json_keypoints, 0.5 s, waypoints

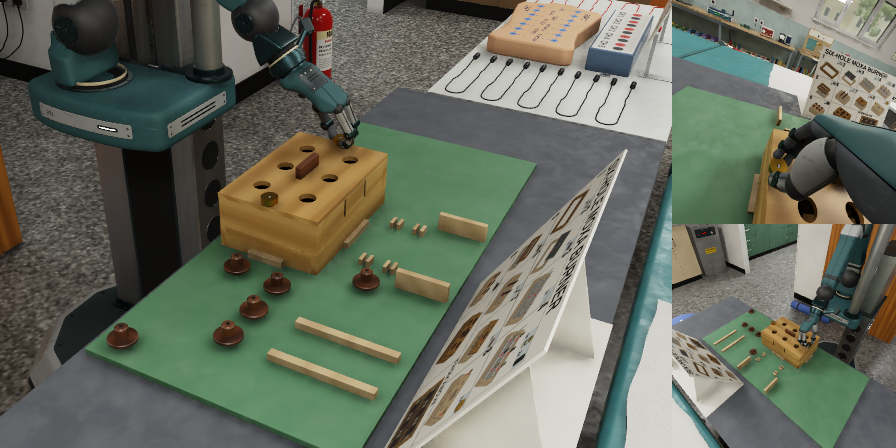R 9 481 120, -31 13 -94, 37 93 1, 17, tips 14 32 123, 24 63 125, 6 64 124. Base. Camera 1054 968 664, -77 -36 -53, -44 90 3
{"arm": {"points": [46.6, 465.3, 233.2, 2.2, 463.7, 120.2, 15.7, 497.9, 120.4], "thumb": [13.8, 31.7, 123.3], "index": [23.7, 63.2, 124.7], "middle": [6.3, 63.8, 124.0]}, "base": [0.0, 0.0, 0.000]}

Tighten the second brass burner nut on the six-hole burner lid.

{"arm": {"points": [47.0, 465.9, 232.8, -0.2, 458.1, 120.0, 18.5, 504.9, 120.1], "thumb": [12.2, 22.8, 122.9], "index": [23.4, 71.3, 124.9], "middle": [6.1, 71.9, 124.3]}, "base": [-0.6, 0.0, 0.000]}
